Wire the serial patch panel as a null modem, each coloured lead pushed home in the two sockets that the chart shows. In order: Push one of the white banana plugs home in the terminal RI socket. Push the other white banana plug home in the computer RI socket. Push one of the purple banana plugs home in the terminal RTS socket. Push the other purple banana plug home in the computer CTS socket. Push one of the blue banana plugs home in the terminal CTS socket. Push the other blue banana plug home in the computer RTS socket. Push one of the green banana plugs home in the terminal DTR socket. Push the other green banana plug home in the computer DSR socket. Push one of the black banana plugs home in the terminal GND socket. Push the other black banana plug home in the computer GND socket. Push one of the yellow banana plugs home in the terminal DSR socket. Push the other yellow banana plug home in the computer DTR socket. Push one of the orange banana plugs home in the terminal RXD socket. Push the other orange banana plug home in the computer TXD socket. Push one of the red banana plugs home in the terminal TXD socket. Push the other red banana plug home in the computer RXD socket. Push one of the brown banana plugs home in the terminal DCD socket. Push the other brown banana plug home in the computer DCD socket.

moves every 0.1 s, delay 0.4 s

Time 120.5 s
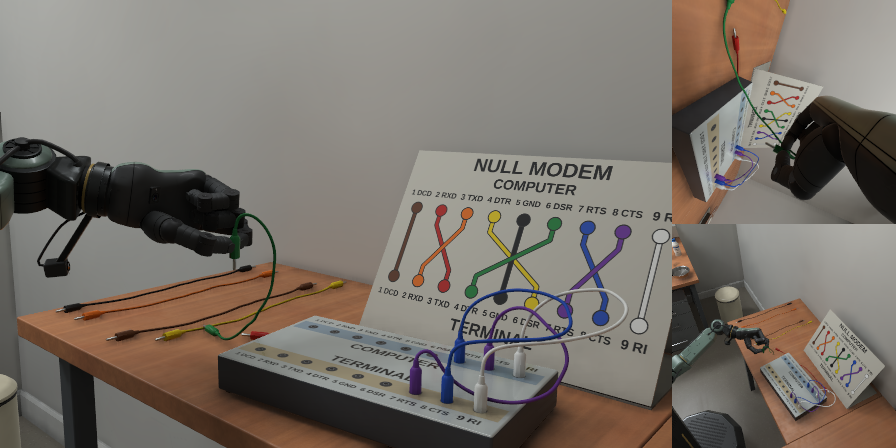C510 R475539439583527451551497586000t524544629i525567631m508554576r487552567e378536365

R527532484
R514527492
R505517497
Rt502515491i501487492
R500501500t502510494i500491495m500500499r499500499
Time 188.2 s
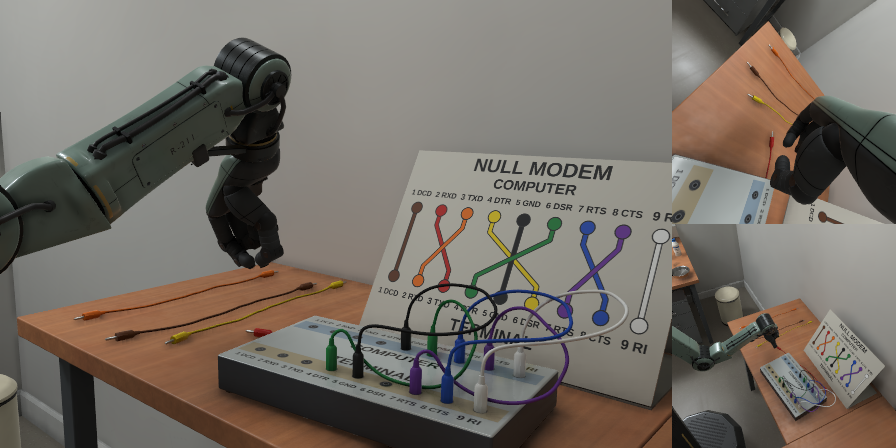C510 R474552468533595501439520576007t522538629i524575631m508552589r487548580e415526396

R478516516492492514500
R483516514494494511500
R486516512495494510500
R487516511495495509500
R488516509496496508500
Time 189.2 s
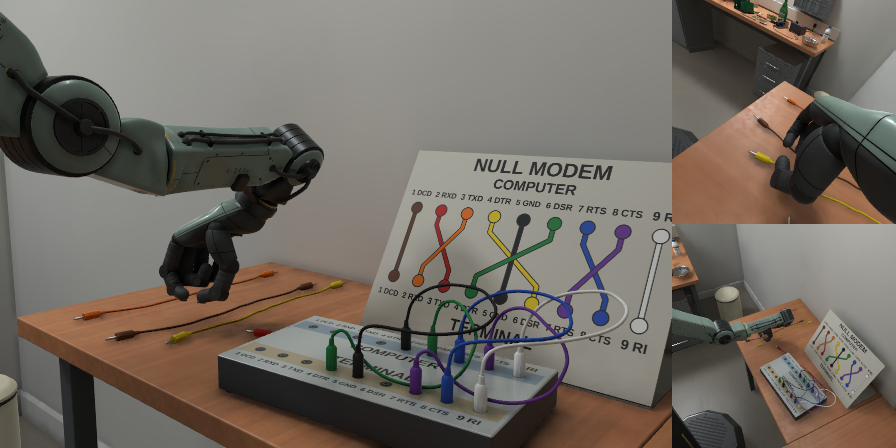C510 R448570485486596475413500550007t522538629i524575631m508552589r487548580e429504424

R498504498
R496512492
R494518488
R494520488
R495519490
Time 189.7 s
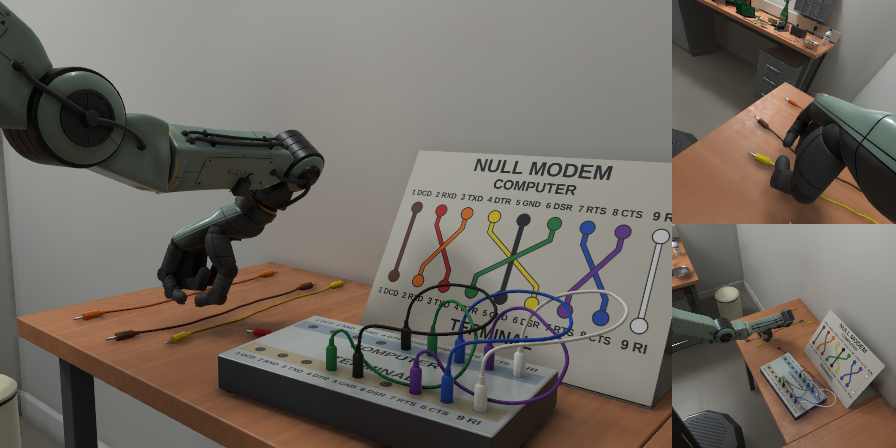C510 R448571485485595474413500550007t522538629i524575631m508552589r487548580e430502425

R497516495
R499511498
hold
hold
Rt499501501i500498500
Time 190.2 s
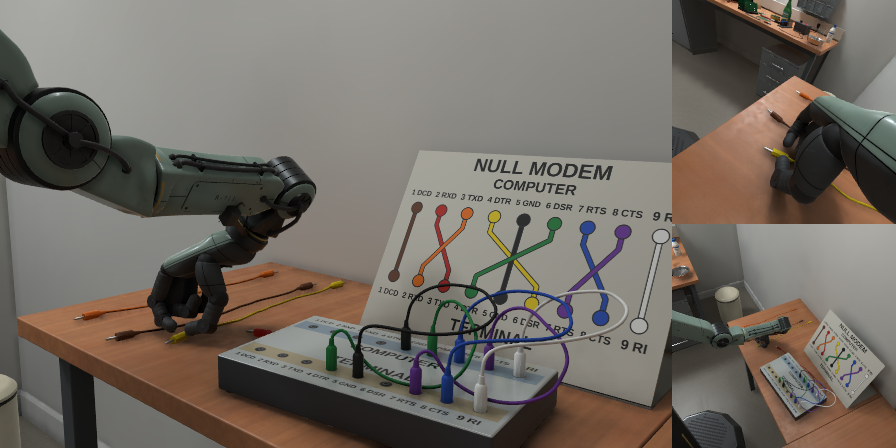C510 R445581479485595474413500550007t522538629i524575631m508552589r487548580e427507421

R500502500499500500500t500505500i501495500
hold
R499501500i500495500
Ri500495500
Rt499500499i500498498
Rt500507496i501493495m500500497r500501497
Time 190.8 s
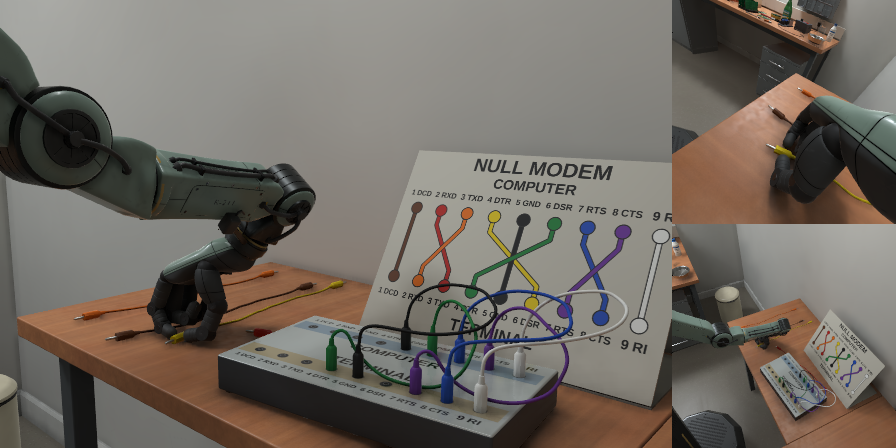C510 R445582479485595474413500550004t523539628i524573631m508552589r487548580e428507422

Rt502513493i503488492m500499496r500500496
Rt502515492i503486492
Rt502512495i502489496m500500496r500500497
Rt501507498i500493498m500500496r500500497
Rt501506498i499494498m500500496r500500497
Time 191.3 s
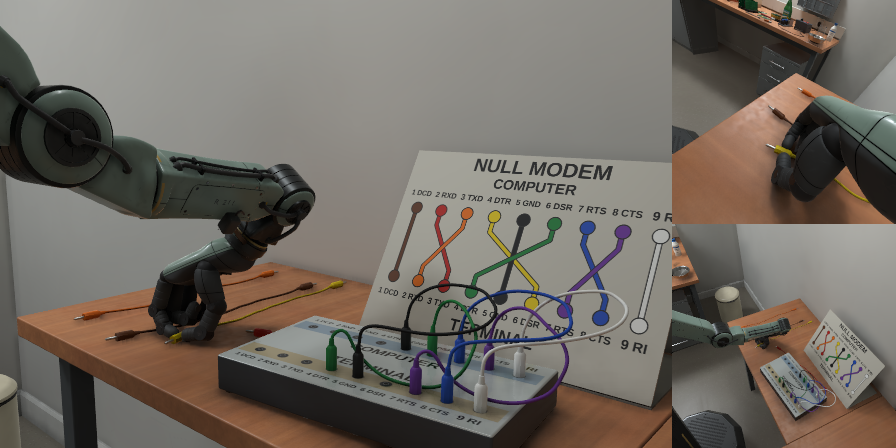C510 R445582479485595474413500550000t522542628i525568629m508552589r487548579e427507422

R500501500t501508497i500492496m500500496r500500497
R500501500t502511495i501490494m500500496r500501497
R500495500501502498500t503512494i502488493m500500496r500501497
R500487499501503496500t503514493i503486492m500501497r500501497
R499482497502503495500t503512494i503488493m500501498
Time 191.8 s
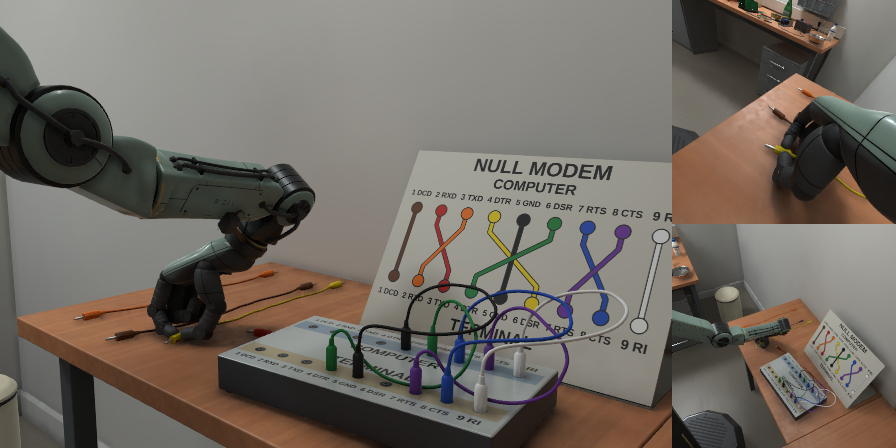C510 R445582479485595474413500550000t522544627i526567630m508552582r487548573e427507422

R498481495502504494500t503514493i503487492r500501498
R497483492502506493500i502486491m500501499r499502499
R497483491502506493500t502516492i499484491
R497483490502506493500t503517491r500501499
R497483490503506492500
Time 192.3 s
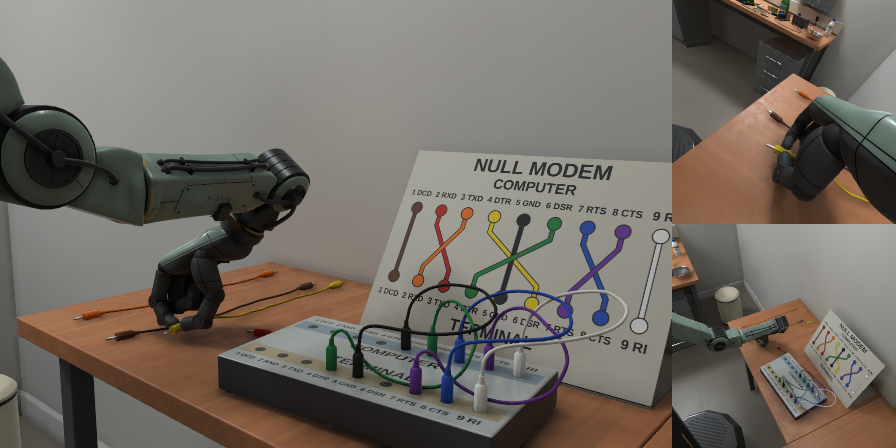C510 R445577479489597476415504553000t522544627i525567630m508553577r487550569e423513417

R496483489503506492500
R496481487503507491500
R496479485504508490500
R495479484505509489500
R494478483504509488500
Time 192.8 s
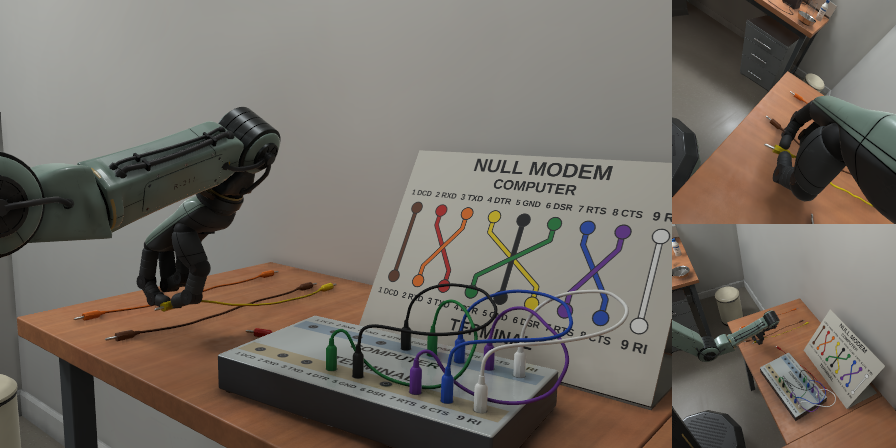C510 R444568474501598482423512563000t522544628i527567631m508554576r486551567e414522406

R494474480504509487500
R494471479505510486500
R493469477504511485500
R493467475504512484500
R493465474504513482500t505516491i501484489
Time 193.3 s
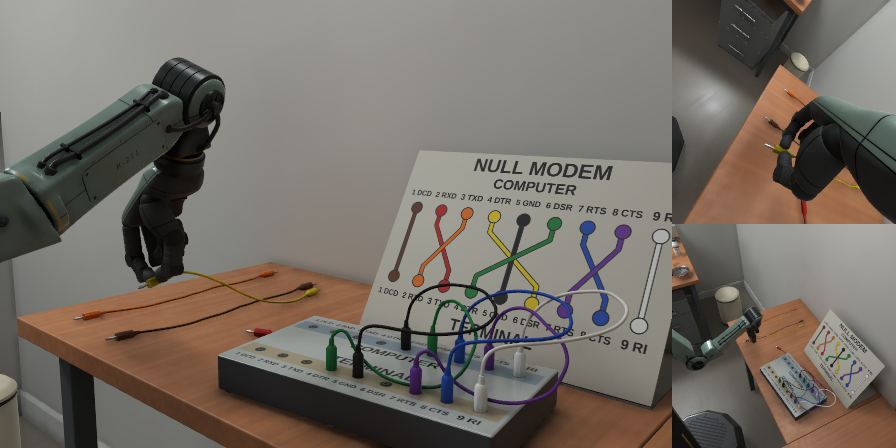C510 R442556466519598489438521575000t522545628i527567631m508554576r487551567e403530395

R492462473504513481500
R495464476502514481500
R501471486499515482500i503485490
R506476495496515483500
R512478498497515484500
